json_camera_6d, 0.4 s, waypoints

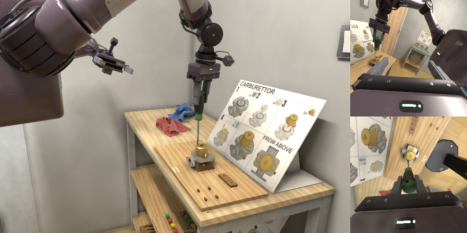R 82 -54 879, -10 93 35, -69 19 -70, 32. L -219 -186 997, 46 32 -83, -83 -19 -53, 110. Base. Camera 427, 1 -96 -28
{"right": {"position": [0.082, -0.054, 0.879], "rotation": [0.716, 0.313, -0.623, -0.690, 0.190, -0.698], "gripper": 0.032}, "left": {"position": [-0.219, -0.186, 0.997], "rotation": [0.328, -0.929, -0.172, -0.826, -0.194, -0.529], "gripper": 0.110}, "base": [0.000, 0.000, 0.000]}

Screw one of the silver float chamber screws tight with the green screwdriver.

{"right": {"position": [0.084, -0.055, 0.883], "rotation": [0.983, 0.090, 0.159, 0.129, 0.275, -0.953], "gripper": 0.000}, "left": {"position": [-0.219, -0.186, 0.997], "rotation": [0.329, -0.928, -0.172, -0.826, -0.195, -0.530], "gripper": 0.110}, "base": [0.000, 0.000, 0.000]}
